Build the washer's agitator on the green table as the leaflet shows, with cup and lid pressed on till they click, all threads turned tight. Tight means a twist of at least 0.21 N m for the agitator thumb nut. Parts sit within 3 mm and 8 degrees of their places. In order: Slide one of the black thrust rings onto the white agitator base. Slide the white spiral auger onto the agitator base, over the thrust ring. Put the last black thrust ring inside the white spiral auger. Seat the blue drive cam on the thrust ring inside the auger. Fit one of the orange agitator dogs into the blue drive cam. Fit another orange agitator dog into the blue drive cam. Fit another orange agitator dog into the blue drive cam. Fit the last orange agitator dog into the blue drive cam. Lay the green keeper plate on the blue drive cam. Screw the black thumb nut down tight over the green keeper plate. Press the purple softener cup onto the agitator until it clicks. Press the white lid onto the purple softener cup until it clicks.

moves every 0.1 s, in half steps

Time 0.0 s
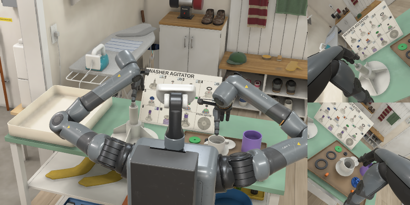C529 R564726618500600500521500598096t517487622i529606624m506607625r482607621e635706556 L479710658500600500477500403096t517513622i529394623m506393625r482393621e409715598

hold
Rm500498500
Rm500481499r501490501
Rm500456486r504458495
Ri500499500m500445464r505437468
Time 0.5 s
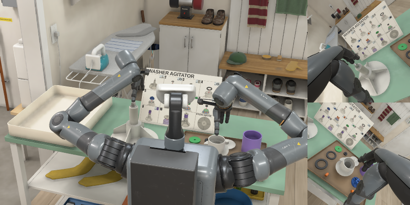C529 R564727618500600500521500598085t517487622i529606624m506573617r485577620e635706556 L479710658500600500477500403096t517513622i529394623m506393625r482393621e409715598

Rm500459457r504449449
Rm500482469r501477454
hold
Rm500499494
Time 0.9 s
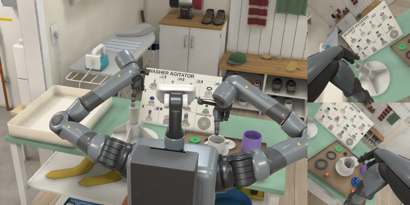C529 R564726618500600500521500598071t517487622i529605624m506544579r487540568e635706556 L479710658500600500477500403096t517513622i529394623m506393625r482393621e409715598

Rm500500496r500500497
R500494500m500500497 L500494500
R500480500e500482500 L500480500e500482500
R500464500e500466500 L500466500e500466500
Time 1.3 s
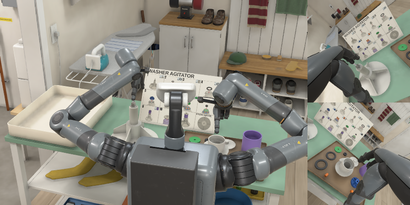C529 R564723618500600500521500598071t517487622i529605624m506544575r487540566e635705556 L479707659500600500477500403096t517513622i529394623m506393625r482393621e409714598

R501458498e500460500 L501458498e500460500
R501464498e500462500 L501462498e500462500
R500478500e501472498 L500476500e499472498
hold
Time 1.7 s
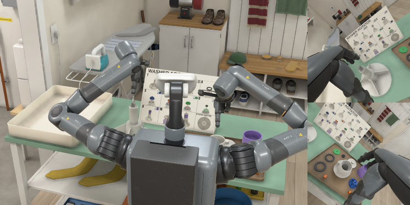C529 R564717618500600500521500598071t517487622i529605624m506544575r487540566e635697556 L479700658500600500477500403096t517513622i529394623m506393625r482393621e409706598

hold
hold
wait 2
B500500502
B500500507
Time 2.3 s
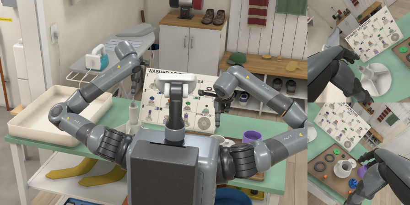C529 R564717618500600500521500598071t517487622i529605624m506544575r487540566e635697556 L479700658500600500478500403096t517513622i529394623m506393625r482393621e409706598

B500500515
B500500525
L496500499 B500500534
R496500501 B500500542
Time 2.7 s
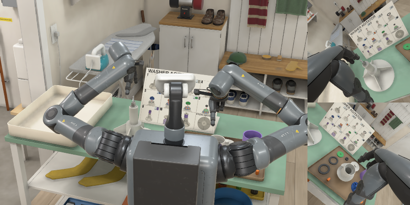C529 R557717621500600500515500599071t517487622i529605624m506544575r487540566e632697564 L470700656500600500484500401096t517513622i529394623m506393625r482393621e404706591

B500500548
B500500554
L499500498 B500500560
B500500566
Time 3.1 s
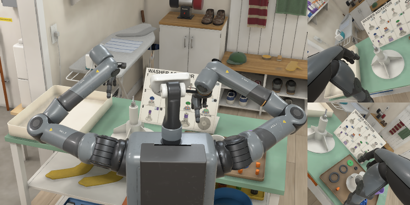C529 R539717627500600500499500600071t517487622i529605624m506544575r487540566e623697583 L448700648500600500500500400096t517513622i529394623m506393625r482393621e393706573

B500500572
R498498499 B500500576
R498498499 L498500499 B500500580
B500500582
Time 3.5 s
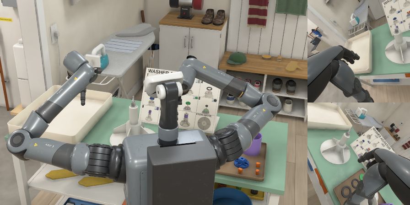C529 R513717631500600500477500597071t517487622i529605624m506544575r487540566e604697606 L420700630500600500522500402096t517513622i529394623m506393625r482393621e383706545

B500500583
L501498498 B500500584
B500500584
B500500582
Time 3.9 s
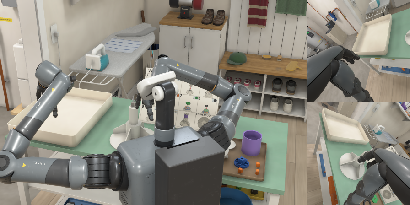C529 R485717628500600500453500588071t517487622i529605624m506544575r487540566e579697626 L394700604500600500546500411096t517513622i529394623m506393625r482393621e380706512

B500500580
B500500578
B500500573
B500500568
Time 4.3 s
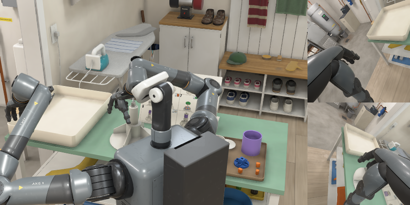C529 R459717619500600500434500575071t517487622i529605624m506544575r487540566e552697639 L377700574500600500565500424096t517513622i529394623m506393625r482393621e384706482

B500500563
R502500501 B500500558
L501500502 B500500551
B500500543
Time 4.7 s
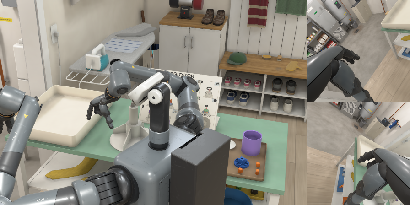C529 R442717608500600500422500563071t517487622i529605624m506544575r487540566e529697644 L368700549500600500577500437096t517513622i529394623m506393625r482393621e392706460

R502500501 B500500535
B500500526
L501498502 B500500518
R501500502 B500500510
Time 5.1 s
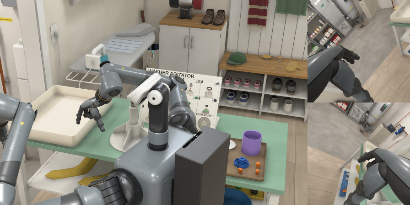C529 R435717602500600500417500556071t517487622i529605624m506544575r487540566e518697645 L366700537500600500582500443096t517513622i529394623m506393625r482393621e397706450

R503500503 L501500502 B502500504
L501500502 B510500500
B522500499
B534500499
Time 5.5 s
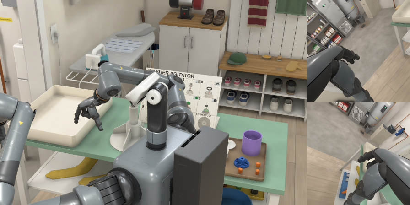C529 R432716603500600501417499555071t517487622i529605624m506544575r487540566e514697648 L364699538499600500583501444096t517513622i529394623m506393625r482393621e394706452

B545500499
B554500499
B560500500
B563500500
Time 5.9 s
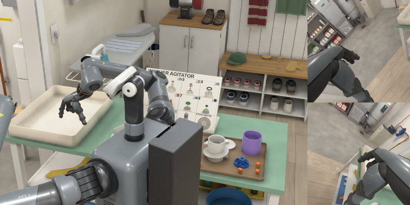C529 R412717616500600500417500555071t517487622i529605624m506544575r487540566e496697660 L344700552500600500583500444096t517513622i529394623m506393625r482393621e375706465

B565500500
B563500500
B560500500
B554500500
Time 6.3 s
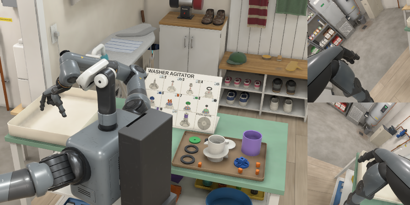C529 R389717632500600500417500555071t517487622i529605624m506544575r487540566e473697675 L321700567500600500583500444096t517513622i529394623m506393625r482393621e352706480

B546500500
B536500500
B525500500
B513500500
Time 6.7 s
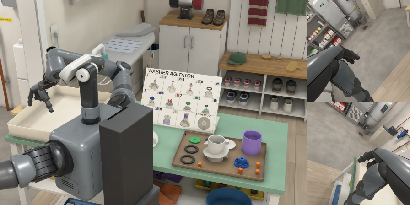C529 R375717641501600500417501555071t517487622i529605624m506544575r487540566e460697685 L307701577500600500583500444096t517513622i529394623m506393625r482393621e339706489

B503500497
B499500490
B499500480
L501500502 B500500470
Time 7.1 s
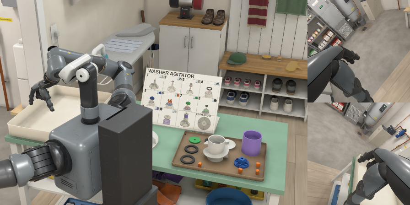C529 R378717642500600500418500557071t517487622i529605624m506544575r487540566e462697685 L308700580499600500581501442096t517513622i529394623m506393625r482393621e336706492

R498502506 B500500461
L498502506 B500500454
B500500447
B500500440
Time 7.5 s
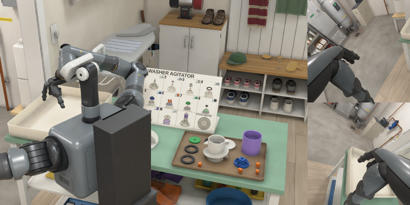C529 R390717652500600500426500568071t517487622i529605624m506544575r487540566e480697682 L312700600500600500573500431096t517513622i529394623m506393625r482393621e329706509

R502500501 L502498501 B500500433
B500500428
L501500502 B500500423
B500500420
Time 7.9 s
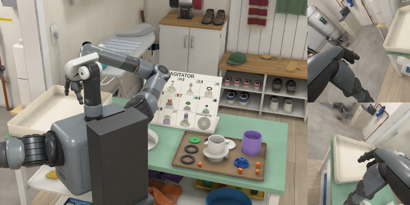C529 R412717663500600500442500582071t517487622i529605624m506544575r487540566e506697674 L325700628500600500557500418096t517513622i529394623m506393625r482393621e322706536

R502498499 B500500418
B500500417
B500500417
B500500418
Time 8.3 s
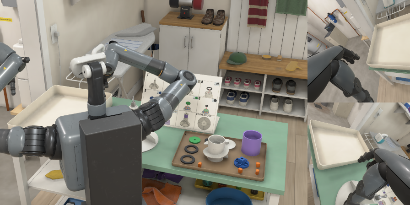C529 R440717670500600500464500593071t517487622i529605624m506544575r487540566e533697657 L347700657500600500535500406096t517513622i529394623m506393625r482393621e321706568

B500500421
B500500425
B500500429
B500500436
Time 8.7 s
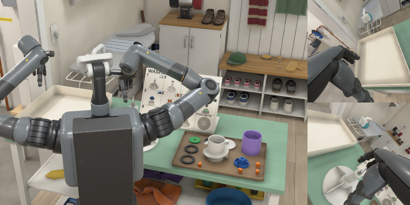C529 R466717670500600500486500599071t517487622i529605624m506544575r487540566e554697635 L373700678500600500513500401096t517513622i529394623m506393625r482393621e328706598

B500500442
B500500450
R498500499 B500500457
B500500466
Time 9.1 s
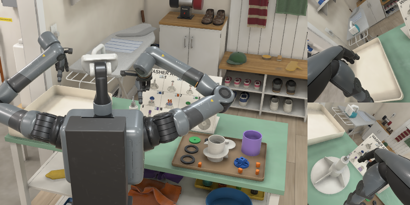C529 R484717666500600500502500600071t517487622i529605624m506544575r487540566e566697618 L393700689500600500497500400096t517513622i529394623m506393625r482393621e336706617

L496500499 B500500474
B500500484
R496500501 L497500497
hold
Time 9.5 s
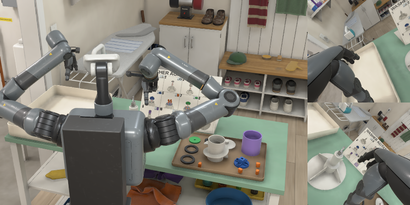C529 R490717664500600500507500600071t517487622i529605624m506544575r487540566e569697612 L400700692500600500491500400096t517513622i529394623m506393625r482393621e339706623

hold
hold
hold
hold
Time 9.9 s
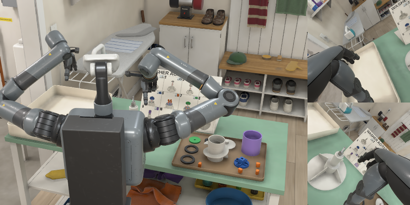C529 R489717664500600500507500600071t517487622i529605624m506544575r487540566e569697613 L400700692500600500492500400096t517513622i529394623m506393625r482393621e339706622

R500464500
R500428500
R499412498e485452508
R499414498e488438497
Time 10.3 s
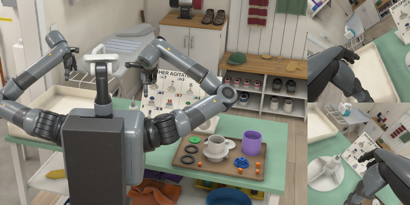C529 R489705664500600500507500600071t517487622i529605624m506544575r487540566e567691615 L400700692500600500492500400096t517513622i529394623m506393625r482393621e339706622

R501412498e488434492
R501420498e487446494
R500450500e490470499
Re498492499
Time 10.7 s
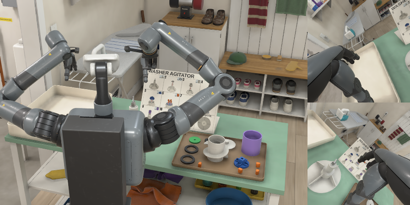C529 R489689664501600500507500600071t517487622i529605624m506544575r487540566e564680614 L400700692500600500492500400096t517513622i529394623m506393625r482393621e339706622

R502500501
R502500501
hold
R499500498499500502500
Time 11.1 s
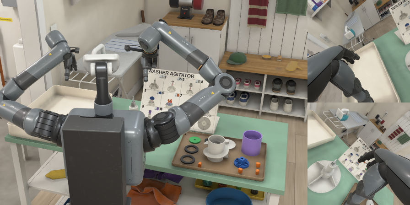C529 R490689664500600500507500600071t517487622i529605624m506544575r487540566e564680614 L400700692500600500492500400096t517513622i529394623m506393625r482393621e339706622

R493504496498500508500
R485506496496502514500
R479508492494504521500e506502491
R472508488490506530500e510502486
